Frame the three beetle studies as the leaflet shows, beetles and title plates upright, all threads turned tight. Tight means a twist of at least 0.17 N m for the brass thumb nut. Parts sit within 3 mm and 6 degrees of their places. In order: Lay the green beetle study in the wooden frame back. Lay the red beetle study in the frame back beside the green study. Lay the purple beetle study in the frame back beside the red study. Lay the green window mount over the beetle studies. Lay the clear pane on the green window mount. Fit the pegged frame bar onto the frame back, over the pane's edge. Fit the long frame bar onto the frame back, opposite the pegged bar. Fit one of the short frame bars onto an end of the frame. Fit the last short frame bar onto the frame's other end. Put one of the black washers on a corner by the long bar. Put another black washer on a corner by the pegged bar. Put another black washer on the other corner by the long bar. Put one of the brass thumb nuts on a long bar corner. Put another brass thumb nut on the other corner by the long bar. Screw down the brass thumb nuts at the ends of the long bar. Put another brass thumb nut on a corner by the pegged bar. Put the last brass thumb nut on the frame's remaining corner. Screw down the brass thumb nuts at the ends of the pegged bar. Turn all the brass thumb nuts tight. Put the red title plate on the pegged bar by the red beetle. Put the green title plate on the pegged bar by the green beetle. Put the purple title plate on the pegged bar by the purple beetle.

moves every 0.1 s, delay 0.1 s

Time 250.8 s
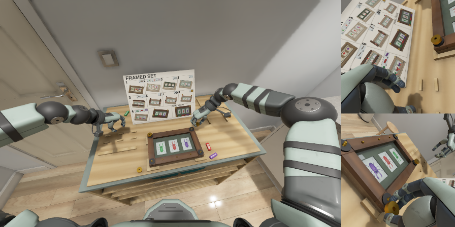C548 R536626346500600500405500468016t513526604i520555605m504554604r492536547e582551295 L433618334500600501442500418033t512484604i520438606m505438605r491466555e383546258 E500547

R486502493500476500500
R494509496500488500500
R500508498500495500500
R502503499500499500500
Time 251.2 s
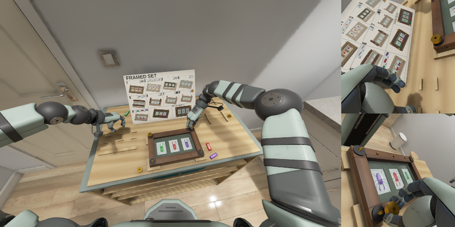C548 R530626344500600500424500435016t513526604i519555605m504554604r492536547e568550299 L433618333500600501442501418033t512484604i520438606m505438605r491466555e384546258 E500547

hold
hold
hold
hold
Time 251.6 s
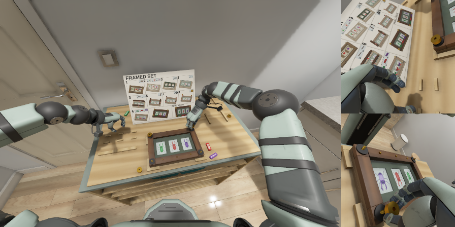C548 R530627344500600500424500434016t513526604i519555605m504554604r492536547e567550300 L433618333500600501442500418033t512484604i520438606m505438605r491466555e383546258 E500547

R501500498
hold
R502499498
hold
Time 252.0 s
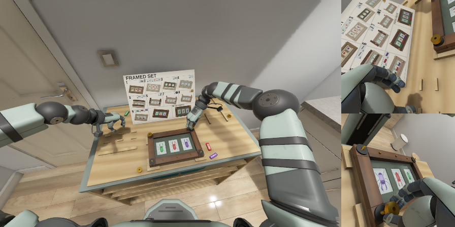C548 R530627343500600500424500435016t513526604i519555605m504554604r492536547e567550300 L433618333500600501442501418033t512484604i520438606m505438605r491466555e383546258 E500547

hold
hold
R501503499499500501500
R502506499498500502500
R502506499
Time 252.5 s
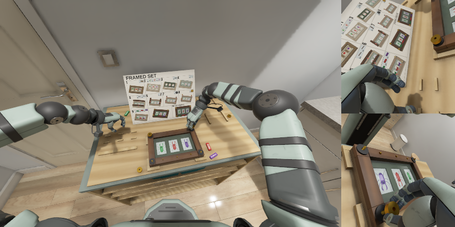C548 R530628343499600499424498435016t513526604i519555605m504554604r492536547e567551300 L433618333500600501442501418033t512484604i520438606m505438605r491466555e383546258 E500547

R501504499
R499504498
R498503498
R499503498
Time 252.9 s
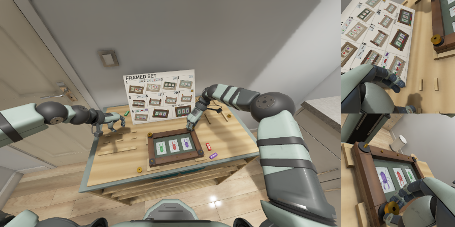C548 R530630343498600498424497435016t513526604i519555605m504554604r492536547e567553300 L433618333500600501442500418033t512484604i520438606m505438605r491466555e383546258 E500547

R499503499i499487495m501491496
R500503499
R500502498
Rm500492498
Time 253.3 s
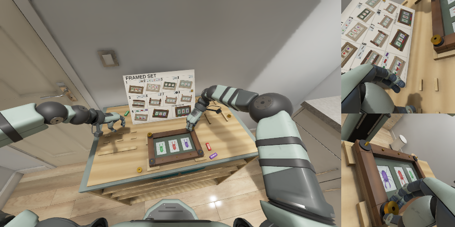C548 R530632343498600498424497435016t513525604i520555605m506553604r492536547e567554301 L433618333500600501442500418033t512484604i520438606m505438605r491466555e383546258 E500547

hold
hold
L507501499500492500500t500499500
Rt502521492i497488496 L514502499500483500500
R501501498 L522504498500473500500
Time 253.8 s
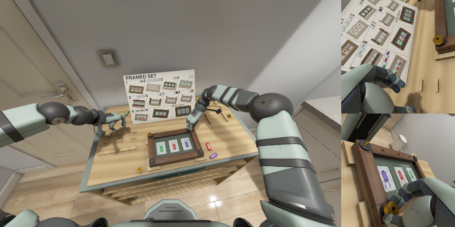C548 R530631343498600498424497435016t513525604i521554605m506553605r492536547e567554301 L435618333500600500449500414033t512483604i520438606m505438605r491466555e384545259 E500547

Rt501520493i498489497m500494497 L527505497500467501500
L531505497500463500500
L532505497501462500500
Rt502520493 L532506498501461500500
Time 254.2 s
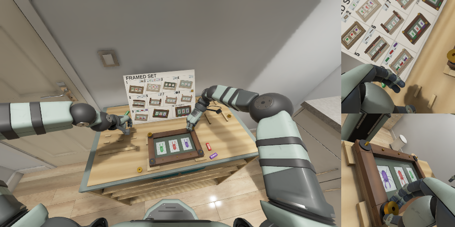C548 R530632344498600498424497435016t512525604i520555605m506553604r492536547e567554301 L445621333500600500494500400032t512483604i520438606m505438605r491466555e396535270 E500547

L532506498501461500500e583485541
L533506498501460500500e582496534
L532506497500460500500e578504525
Rt503521492i498488496m499492497 L531505497500461500500e575505514
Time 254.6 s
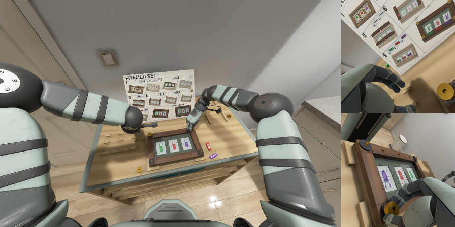C548 R529631343498600498424497435016t512525604i520555605m506554604r492536547e567554301 L458623332499600500548500412032t512483604i520438606m505438605r491466555e429528287 E500547

L529505497501464500500e571504503
L522504498501471500500e554506500
Rt504522492i498487496 L516503498501479500500
Rm500491496 L507502499500488499500
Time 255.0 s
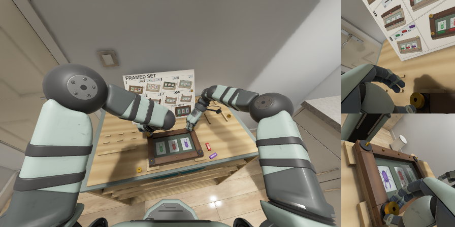C548 R529632343498600498425497434016t511526604i520555605m505554605r492536547e566554301 L469626332499600500583501444032t512483604i520438606m505438605r491466555e457530289 E500547

L502500499
L499499499500500500500
hold
Rt504521492m500492497
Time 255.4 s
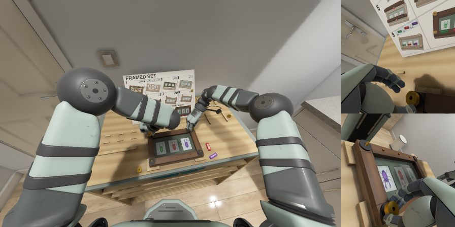C548 R529632343498600498424497435016t512525604i520555605m505554604r492536547e567554301 L471626332500600500587500450032t512483604i520438606m505438605r491466555e461532290 E500547

L499504499
L499510500
L499513500
L500512499
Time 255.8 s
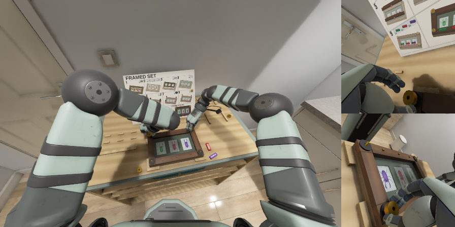C548 R529632343498600498424497435016t512525604i520555605m506554604r492536547e567554301 L470629332499600500586500450032t512483604i520438606m505438605r491466555e461533291 E500547

L500508499
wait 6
L499499499
hold
hold
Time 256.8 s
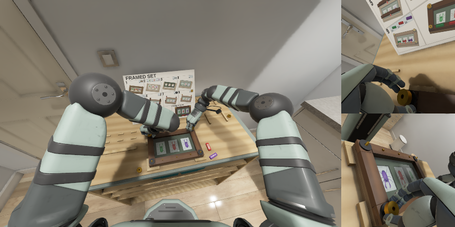C548 R529632343498600498424497435016t512525604i520555605m506554604r492536547e567554301 L470632332499600500586500450032t512483604i520438606m505438605r491466555e462535292 E500547

R500500498501500499500i498488496m499493498 Li500502500m500501500
R499500498502501498500t504519493 L500499498500501500500t500496500i500505500m500504500
R499500498502503498500 L500499498500503500500t500492500i500506500m500508500
R499500498501505499500t504518494i498489496m500494498 L499499499500505500500t500493500i500506500m500505500
R500500499500511500500 L499500499500511500500t500496500i500506500m500505500
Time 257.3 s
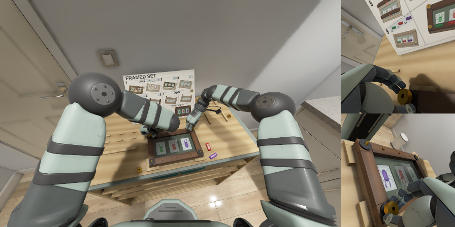C548 R529632343500600500423500436016t513525604i520555605m505553605r492536547e567553300 L470631332499600500585500448026t512480604i520442606m505441605r491466555e462535292 E500547

R500500499500517500500 L499500499500518500500t500501500i500501500m500501500
R500500498500527500500 L499500499500532499500t501493498i500503498m500504498r500500499
R500501498500535499500e540510488 L499500499500545499500t501485495i499506497m500506497r500500497
R500501499500538499500 L499499498500552499500t501480493i499509497m500508496
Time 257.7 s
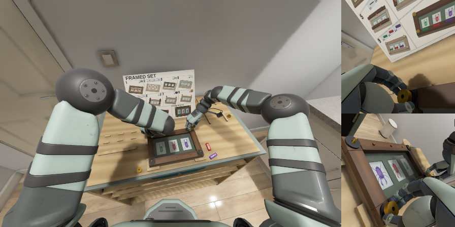C548 R529632343500600500410500456017t513525604i520555605m505553605r492536547e576553298 L470632332499600500568500427020t513478604i520446605m505445605r491466555e457532291 E500547

R500500499500539499500i498490497m500495498 L498499498500553500500t500482494m500507497
R500501499500539500500 L498499499500552500500m500508497r500500498e447492489
R500501499500538500500 L498499499500551499500r500500498e460490485
R500500499500537500500 L498499499500551499500r500500498e469493487
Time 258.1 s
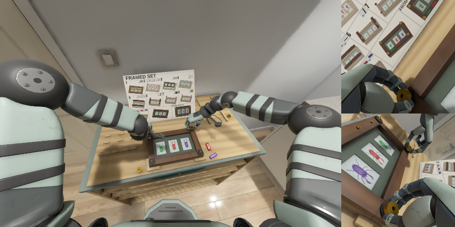C548 R529632343500600500400500504017t513525604i520555605m505553605r492536547e592557291 L470632332499600500509500400017t514475604i520446605m505445605r491466553e437527288 E500547

R500501499500537499500 L498499500500551499500t499484495m499509497r500500498
R500501499500537499500 L498499500500552499500
R500501499500538499500 L498499500500553499500r500499498
R500500499500539500500e494498504 L499499500500554499500
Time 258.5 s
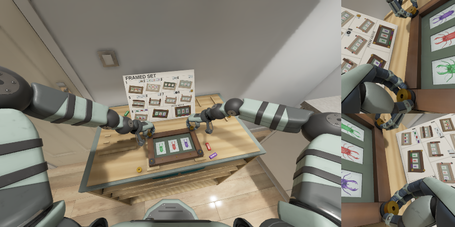C548 R530632344500600500420500561017t513525604i519555605m506554604r492536547e599558287 L470632332500600500433500426017t514475604i520446605m505445605r491466550e423527284 E500547

R500501499500539500500 L499499501500554500500
R500501499500539499500 L499499501500554500500t499483494r500499498
R500500499500539499500e468491519 L500499501499554500500
R500500499500539499500 L500499500499554499500
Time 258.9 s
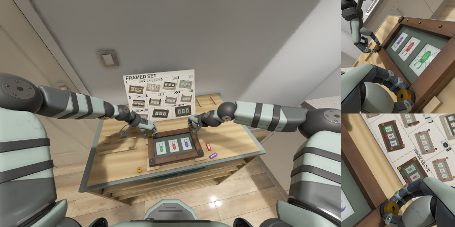C548 R530631343500600500465500594017t514525604i519555605m506554604r492536547e594555290 L470632332500600501400500493017t514475604i520446605m505446605r491465548e423534289 E500547

R500500499500539499500 L500499500500554499500
R500500499500540499500e442479517 L500499500500553500500
R500500499500540499500e434472511 L501499500500553500500
R500500499500540499500e432473504 L501499500500554500500
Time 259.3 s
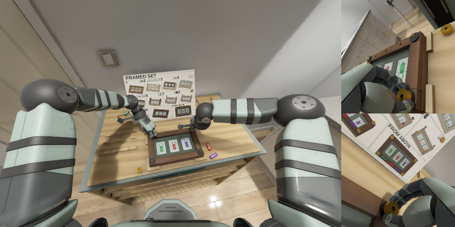C548 R530631343500600500513500599017t513525604i519555605m506554604r492536547e576550297 L470632332501600500418501557017t514475604i520446605m505445605r491464547e434542297 E500547

R501500499500540500500e435480499 L501499500500554500500
R501500499500540500500e439488496 L502499499500554501500
R501500499500539500500e443495494 L502499499500552501500
R501499499501527500500t502518494 L502498499500536501500
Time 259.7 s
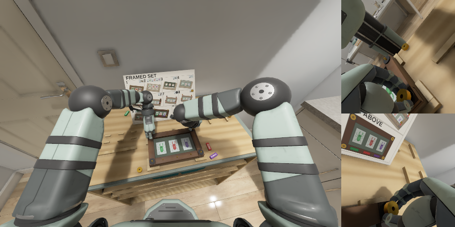C548 R530632343500600500565500576017t514525604i519555605m506553604r492536547e550540297 L470632332501600500481500598017t513475604i520446605m505445605r491464547e452548300 E500547

hold
R501500499500502500500 L501499498500503500500t498484494r500499500
hold
Rt502516495i499491498m500496499 Lt499486495i499507498m500508497
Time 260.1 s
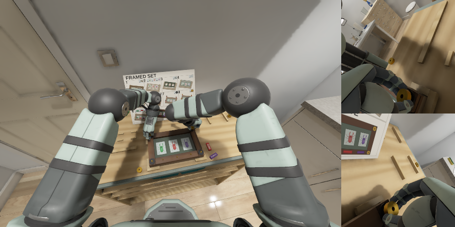C548 R530631343500600500585500552017t513525604i519555605m506553604r492536547e541540295 L470631332500600500523500597017t513475604i520447605m505445605r491464547e460549299 E500547

R500500499500499500500t501507498i500496499m500498499e495499499 L501499498500499501500t500494498i500503499m500503499
R500500499500498500500t500499500i500501500m500501500e494497497 L500499498500498501500t501500500i500499500m500499500r500501500
R499500499500492500500e497493496 L500499498500492500500t501500500
R500500499500484500500t500499500m500501500 L500499499500484500500t501500500i500498500m500499500
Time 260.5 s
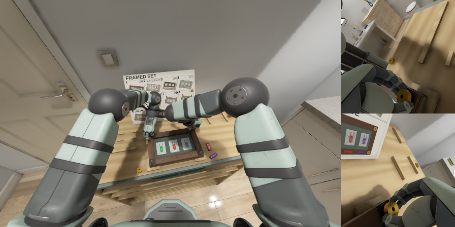C548 R530632343500600500585500553018t513524604i520556605m506554605r492536547e539539295 L470632332500600499522501598018t512476604i520446605m505445605r491464547e460549299 E500547

R500500500500470500500i500501500m500501500 L499499499500471500500m500499500
R500500499499455501500t500498500i500502500m500503500 L499500498501457500500t500502500i500497500m500498500
R500499499499447501500t500494500i500505500m500506500r500499502 L499499498501449500500t500505500i500495500m500495500r500501502
R501499498500445501500t500494500i500504500r500499504 L500499498500448500500t500506500m500495499r500501504
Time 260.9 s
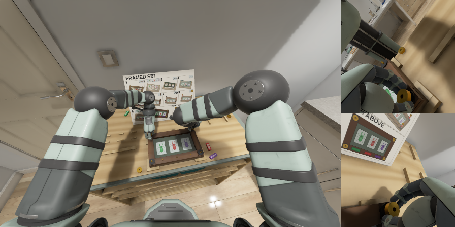C548 R530632343500600499556500583022t513522604i520557605m505556605r492536547e546533292 L470632332500600500482500598022t513477604i520444605m505442605r491465547e450548300 E500547

R501499498501446501500t500496500r500499504 L500499498500450500500m500497499r500501506
R501499499501448501500r500499505 L500499498500451501500t500502500i500498500m500499500
R501500499500448501500r500499504 L500499498500451501500r500501505
R501500499500446501500r500499504 L501499499501450500500
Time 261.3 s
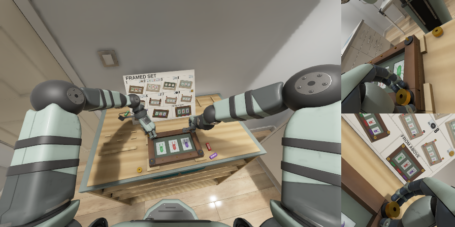C548 R529632343501600500482500598031t513517604i520561605m505561605r492535551e569530288 L470632332500600500420500560031t513483604i520440605m505438605r491466552e434541296 E500547

R501499500500444501500 L500499499501448500500r500500502
R500499500500444501500 L500499499501448500500e476485481
R500499500500444501500 L500499499501448500500
R500500500500444501500 L500499499501448500500
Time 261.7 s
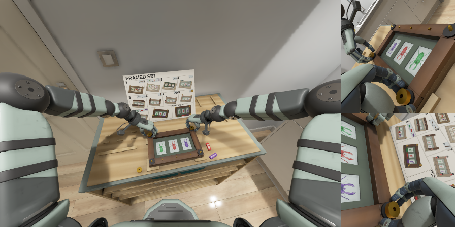C548 R529632343500600500418500557032t513517604i520561605m505561605r492534555e581536288 L470632332500600500401500490032t513483604i520439605m505438605r491466555e422533288 E500547

R501500500500445500500 L500499500500448500500
R500500499500445500500 L500500500500447501500
R500499498500446500500 L500500500501449501500
R501500498500449501500 L501499500501452500500e540490503
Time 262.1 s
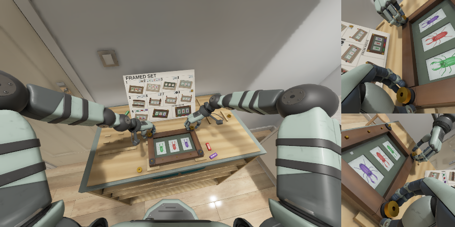C548 R530632343500600500402500480032t513517604i520561605m505561605r492534555e574544295 L470632331500600499435499424032t513483604i520439605m505438605r491466555e424527284 E500547

R501499498500459500500 L501498500502461500500
R500499498499478500500 L500498500501478500500
R499499498499493500500 L500499499
hold
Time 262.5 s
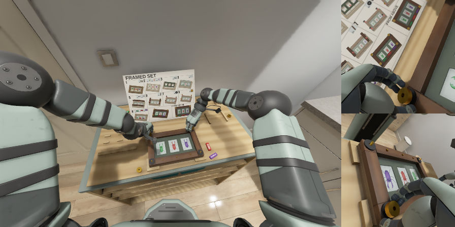C548 R530632343500600500429500430032t513517604i520561605m505561605r492534555e564552301 L470631331500600500483500402032t513483604i520439605m505438605r491466555e439523284 E500547

L500500499500500500500
hold
hold
hold
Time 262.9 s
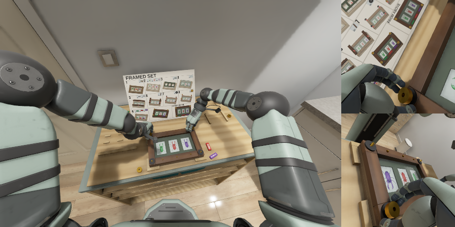C548 R530632343500600500429499429032t513517604i520561605m505561605r492534555e564553301 L470631332500600500484500401032t513483604i520439605m505438605r491466555e439523284 E500547

Rt500501500i500499500 Lm500501500
R500499498501501500500t500504500i500496500m500496500 L500499498500501500500t500496500i500504500m500504500
R500499499501503500500t500508500i500495500m500493500 L500499498500503500500t500493500i500507500m500508500
R500499499500505500500t500504500i500495500m500491500 L500499499500505500500t500491500i500507500m500505500
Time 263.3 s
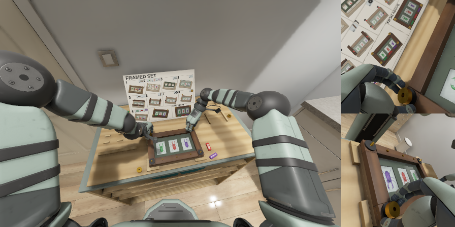C548 R530632343500600500429500430030t513518604i520560605m505561605r492534555e564552301 L470631332500600500483500401031t513482604i520439605m505439605r491466555e439523284 E500547

R500499499500511500500t500504500i500495500m500496500 L500499499500510500500t500497500m500505500
R500499499500519499500t500503500i500495500m500501500 L500500499500518500500i500499500m501500500
R500499499500533499500i500501500 L499500498500532500500t500495499i499503499m500504499e472507500
R500499499500546500500t500500499i500498500m500498500 L499500498499544499500t501487496i499507498m500507497r500500498
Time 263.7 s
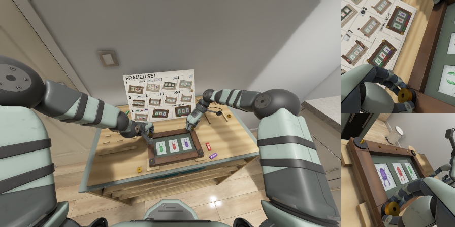C548 R529632343500600500415500447020t513523605i520555606m506556605r492534555e567550299 L470631332499600500463500407021t513477604i520444605m505444606r491466555e434523284 E500547

R500499498500553500500t501507498i499495499m500495499r500500499e533479480 L500499498500551499500t501484495i498510497m500509496
R500499497500555500500t503514495i499490497m499491497r500500497 L500499498500553499500t501484494i498511497m500509496r500500497
R500499498501555499500t503520494i499490496m499490496 L500499498500553500500t501491497i499507498m500506498
R500499498501554499500i499491497 L500499498500553500500t501489497i499508498r500500498
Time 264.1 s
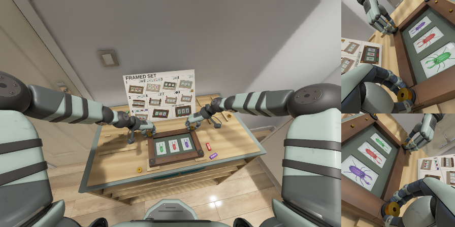C548 R530632343500600499402500521018t512524604i520553605m505555605r492534554e579541291 L470632332500600500411500455017t513474603i520444605m505446605r491466553e422529284 E500547

R500499498501554499500r500500498 L500499497500553499500t501487496i499509498m500507498r500500498
R500499499500555500500r500500498 L500499497500552499500t502484495i499510497m500508497r500500498
R500499499500554500500i498491497m500490496r500500498 L499499497500551500500t501487496i499508498m500506497r500500498
R500498499500553499500i498490497r500500498e462489507 L499499498499550500500t502488497i499507498r500499498
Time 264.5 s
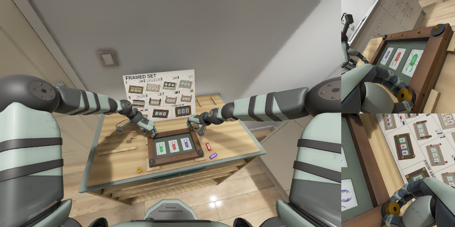C548 R530632343500600499438501578017t512525604i520554605m505555605r492534551e580534286 L470632332501600501402501520017t513475604i520445605m505446605r491466551e426536291 E500547

R500498499501552499500 L499499498499550500500t502486495i499508497m500507497r500499498
R499499499501553499500r500501498 L499499498500550500500t502484495i499509497m500508497r500499498
R500498499500554499500 L499499498500550500500t502486495m500507497r500499498
R500498499500555499500 L499499498500551501500t502485495
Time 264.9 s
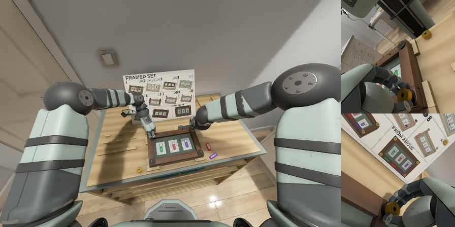C548 R529632342500600500518500598017t512525604i520554605m505555605r492535549e561530290 L470631332501600500448500585017t512475604i520445605m505446605r491465548e439544298 E500547

R500498499501556499500t503518494r500501498 L499498498500551501500t502484495m500508497r500499499
R501498499501554499500 L499498498500550500500
R500498498501538500500 L498499498500535500500
hold
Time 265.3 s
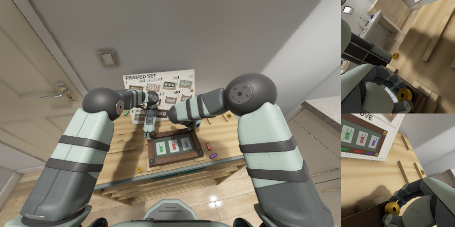C548 R529632343500600499577500564017t513525604i520553605m505554605r492536547e540536293 L470631332501600500510500599017t512475604i520445605m505446605r491464547e457549300 E500547

R500498498500503500500 L498498499500502501500
hold
hold
Rt502516495i498492497m500492497 L498499498500498500500t503487496i499508498m500507497
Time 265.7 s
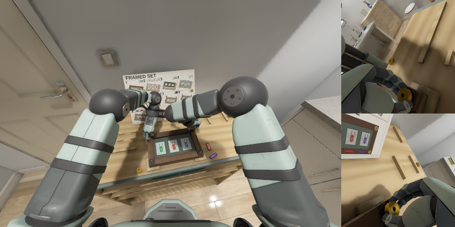C548 R529632342500600500585500553017t513525604i520554605m505554605r492536547e537538294 L470631332500600499524501597017t512475604i520445605m505446605r491464547e460550299 E500547

R500499499500497499500t501507498i499496499m500497499 L498499498500496500500t501494498i499503499m500503499
R500499499500491500500t500499500i500501500m500501500 L498499498501489500500t500501500i500499500m500499500
R500498499500482500500 L498499498501480500500
R501499499500467500500i500501500m500501500 L498499498500466500500i500499500m500499500
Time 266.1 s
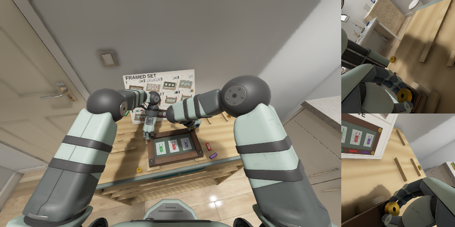C548 R529632343500600500580500560020t514523604i520555605m505555605r492536547e538538294 L470632332500600500515500599020t511476604i520444605m505445605r491464547e459550300 E500547

R501499499500453500500t499500500i500501500m500501500e538484495 L499499497500454501500t501500500i500499500m500499500
R501500498500446501500t499499500i500502500m500503500 L499499497500448501500t501501500i500497500m500498500
R501500498500445501500t499495500i500506500m500506500r500499502 L501499497500447500500t501504500i500496500m500496500
R501500498500447501500r500499504 L501499498501449500500i500497500m500496499
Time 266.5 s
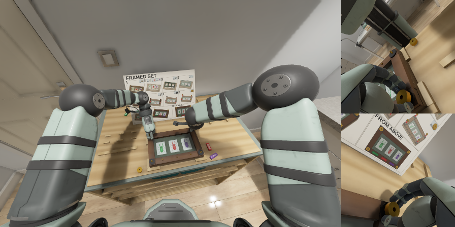C548 R530632343501600499525501597023t513522605i520557605m505557605r492536547e553531291 L470632332500600500452500588023t511478604i520442605m505442606r491464547e445546300 E500547

R500499498500449501500t499497500i500504500m500503500r500498505 L500499498501451500500t501504500
R500499499500448501500t500499500r500499505 L500499499500450500500t500502500m500499500r500501502e467483484
R500499500500446501500r500499505 L501499499500449500500t500501500i500499500r500501504
R501499500500444501500 L500499499500449500500r500501504
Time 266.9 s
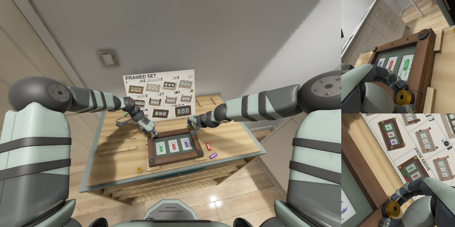C548 R529632343501600500452501588031t513518605i520561605m505561605r492534552e575532288 L470632331500600500406500533030t512482604i520440605m505439605r491464548e430538294 E500547

R501499500500444501500 L500499499501448500500r500501505
R501500500500444501500 L500499499501448501500r500501504
R500500499500444501500 L501499500501448501500r500501504
R500500499500445501500 L501500500501448500500
